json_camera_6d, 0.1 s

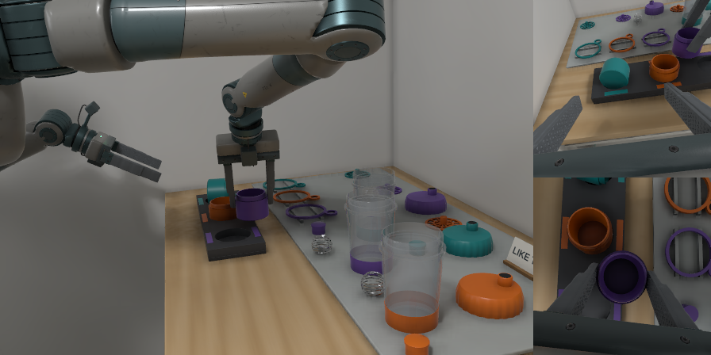R -34 49 1140, 4 80 60, 99 -9 6, 73. L -281 -20 1275, 88 38 28, 19 24 -95, 128. Base. Camera 427, -7 -96 -26
{"right": {"position": [-0.034, 0.049, 1.140], "rotation": [-0.106, -0.590, 0.800, 0.994, -0.092, 0.064], "gripper": 0.073}, "left": {"position": [-0.281, -0.020, 1.275], "rotation": [0.432, -0.891, -0.142, 0.192, 0.245, -0.950], "gripper": 0.128}, "base": [0.000, 0.000, 0.000]}

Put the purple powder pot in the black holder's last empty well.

{"right": {"position": [-0.070, 0.066, 1.086], "rotation": [-0.177, -0.573, 0.800, 0.984, -0.108, 0.140], "gripper": 0.070}, "left": {"position": [-0.281, -0.020, 1.275], "rotation": [0.433, -0.890, -0.143, 0.193, 0.246, -0.950], "gripper": 0.128}, "base": [0.000, 0.000, 0.001]}
